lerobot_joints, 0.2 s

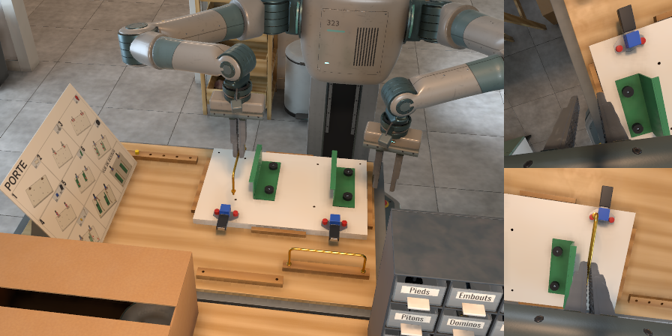R joints 95 52 -81 116 -82 100 65, 535 -272 973, 1 0 -100, -1 -100 0, 5. L joints 109 28 -107 107 -76 78 -115, 564 100 930, 0 0 -100, -18 -98 0, 30. Torso joints 622. Base. Camera 1725 -68 1935, -76 -11 -65, -13 99 -1
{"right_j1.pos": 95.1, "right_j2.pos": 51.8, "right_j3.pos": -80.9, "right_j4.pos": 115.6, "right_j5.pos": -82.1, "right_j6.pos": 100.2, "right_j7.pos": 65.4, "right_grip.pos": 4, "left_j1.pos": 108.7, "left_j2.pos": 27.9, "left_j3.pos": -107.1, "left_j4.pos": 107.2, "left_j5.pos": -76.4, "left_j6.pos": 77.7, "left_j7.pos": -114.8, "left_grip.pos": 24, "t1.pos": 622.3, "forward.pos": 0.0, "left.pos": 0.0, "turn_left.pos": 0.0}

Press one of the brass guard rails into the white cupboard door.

{"right_j1.pos": 92.4, "right_j2.pos": 56.7, "right_j3.pos": -81.6, "right_j4.pos": 125.5, "right_j5.pos": -82.7, "right_j6.pos": 97.7, "right_j7.pos": 69.5, "right_grip.pos": 0, "left_j1.pos": 108.8, "left_j2.pos": 27.9, "left_j3.pos": -107.1, "left_j4.pos": 107.1, "left_j5.pos": -76.4, "left_j6.pos": 77.7, "left_j7.pos": -114.9, "left_grip.pos": 24, "t1.pos": 621.9, "forward.pos": 0.0, "left.pos": -0.2, "turn_left.pos": 0.0}
